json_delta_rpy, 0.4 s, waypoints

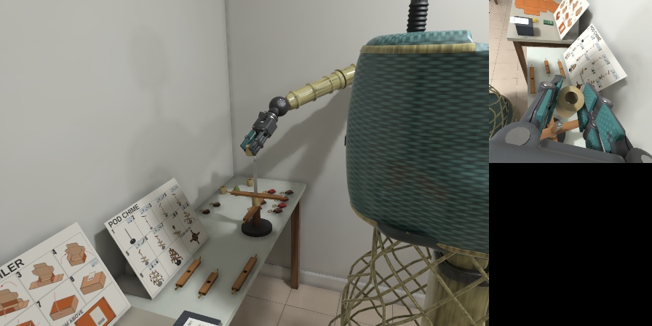R 621 -230 392, 29 73 -62, 93 -37 0, 34. Base. Camera 49 1016 803, 41 -85 -33, -91 -42 -4

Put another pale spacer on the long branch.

{"arm": {"position": {"x": -10.1, "y": -23.1, "z": -25.8}, "rotation": {"roll": 0.6, "pitch": -0.3, "yaw": 0.0}, "grip": 0.22}, "base": {"forward": 0.1, "left": 0.0, "turn_left": 0.0}}
